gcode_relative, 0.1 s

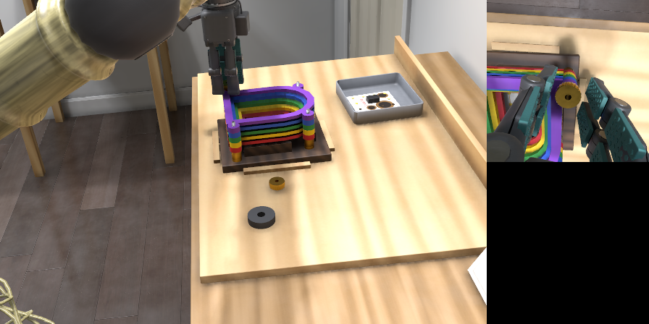R 681 -103 122, 0 -1 -100, 57 82 0, 36. Camera 277 -1131 640, 32 78 -54, 90 -42 -8

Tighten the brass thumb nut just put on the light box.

G91 G1 X0.0 Y0.0 Z0.0 A0.1 B0.2 C11.6 S35.5
